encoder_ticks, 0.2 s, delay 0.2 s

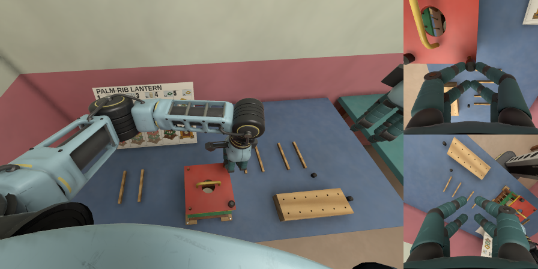R joints 139 73 -118 118 -69 101 84, 383 -309 436, 0 0 -100, -76 64 0, 12, tips 19 -14 131, 19 14 132, -19 14 131, -19 -14 131. L joints 68 10 -83 102 -111 97 105, 355 -51 227, 0 0 -100, 96 26 0, 14, tips 19 15 130, 19 -15 131, -19 -6 128, -19 6 128. Torso joints 812. Base. Camera 123 10 719, 54 10 -84, 17 -98 0
3634,2884,707,3395,1259,3199,3000,12,19,-14,131,19,14,132,-19,14,131,-19,-14,131,2818,2158,1104,3214,782,3155,3246,14,19,15,130,19,-15,131,-19,-6,128,-19,6,128,812,0,0,2048

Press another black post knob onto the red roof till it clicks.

3634,2885,707,3394,1258,3200,2999,12,19,-14,131,19,15,132,-19,14,131,-19,-14,131,2811,2172,1097,3227,777,3150,3247,0,19,5,127,19,0,124,-19,1,125,-19,-2,125,812,0,0,2048
